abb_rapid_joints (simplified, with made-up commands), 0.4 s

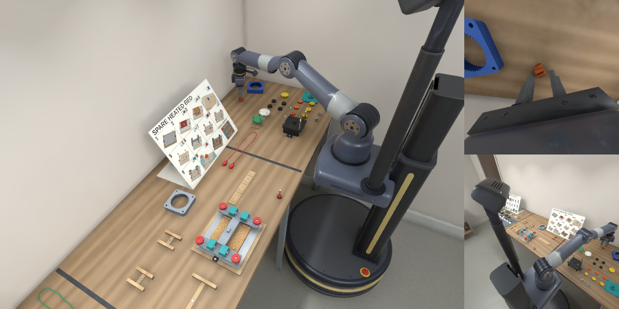R joints 18 75 20 0 84 -44, 707 -207 871, 1 0 -100, -44 90 0, 33. Torso joints 480. Base. Camera 18 1006 1753, 39 -60 -70, -87 -49 -6
MoveAbsJ [17.8,75.4,19.9,0.2,84.4,-43.8], v10, fine, tool0;
g_MoveTo 33.0;
Set_torso [480.3];
Set_base [0.0,0.0,0.0];

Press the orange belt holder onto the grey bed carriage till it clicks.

MoveAbsJ [17.9,76.7,20.3,-0.1,82.6,-53.6], v50, fine, tool0;
Set_base [-0.1,0.1,0.0];
